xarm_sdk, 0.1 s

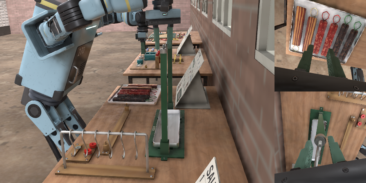R 546 -441 424, 1 1 -100, -93 -37 -1, 33. L 367 355 273, 0 1 -100, 0 -100 -1, 30. Base. Camera 617 -1490 576, -15 95 -29, 99 15 -4
right.set_servo_cartesian([545.9, -441.3, 424.4, -179.6, 0.2, -68.4])
right.set_gripper_position(257)
left.set_servo_cartesian([367.4, 355.0, 273.4, -179.5, 0.3, -0.3])
left.set_gripper_position(229)
base.move(0.0, 0.0, 0.0)

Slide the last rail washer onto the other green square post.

right.set_servo_cartesian([542.2, -438.6, 443.7, -179.6, 0.2, -68.6])
base.move(0.0, -0.1, 0.0)
